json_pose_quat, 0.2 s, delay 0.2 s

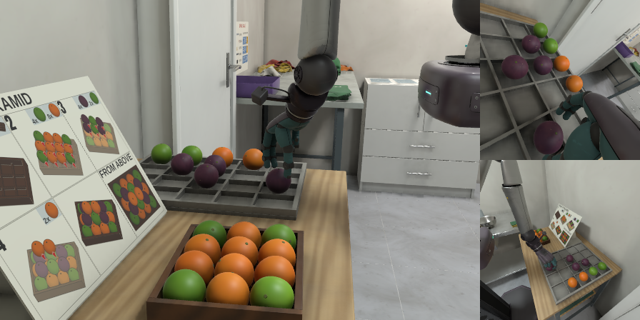R 414 -95 907, -1 0 -100, 54 -84 0, 65, tips 15 7 125, 24 87 126, 6 87 125, -10 41 66, -21 40 59. Base. Camera 306 929 1205, 18 -95 -27, -98 -19 1
{"arm": {"position": [0.414, -0.095, 0.907], "rotation": [0.000, 0.960, 0.280, -0.004], "gripper": 0.065, "thumb": [0.015, 0.007, 0.125], "index": [0.024, 0.087, 0.126], "middle": [0.006, 0.087, 0.125], "ring": [-0.010, 0.041, 0.066], "little": [-0.021, 0.040, 0.059]}, "base": [0.000, 0.000, 0.000]}

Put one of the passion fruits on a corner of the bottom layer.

{"arm": {"position": [0.414, -0.095, 0.886], "rotation": [0.000, 0.960, 0.280, -0.003], "gripper": 0.054, "thumb": [0.015, 0.012, 0.125], "index": [0.024, 0.083, 0.125], "middle": [0.006, 0.081, 0.125]}}
